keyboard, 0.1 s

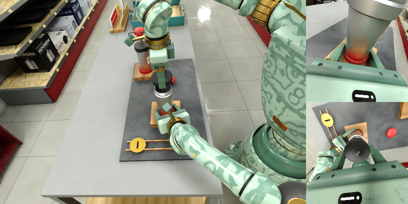R -20 404 482, 0 100 0, 0 0 100, 71. L -21 577 482, -27 36 89, 96 0 29, 70. Base. Camera 1383, -9 73 67, 99 12 0

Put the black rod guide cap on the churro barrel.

R> f2 x12 L> x11
